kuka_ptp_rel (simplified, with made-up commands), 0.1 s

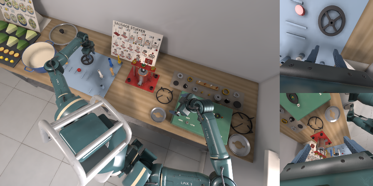R joints 127 56 -111 107 -56 72 -44, 441 -185 326, 10 41 -91, -100 2 -10, 110. L joints 80 72 -87 61 -89 83 -83, 452 592 115, 0 -1 -100, 95 31 -1, 47. Torso joints 445. Base. Camera 125 -139 1081, 29 20 -93, 61 -80 2

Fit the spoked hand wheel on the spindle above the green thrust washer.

L: PTP_REL {A1 -2.04, A2 -0.85, A3 -0.13, A4 -3.04, A5 1.06, A6 -1.99, A7 -2.37}
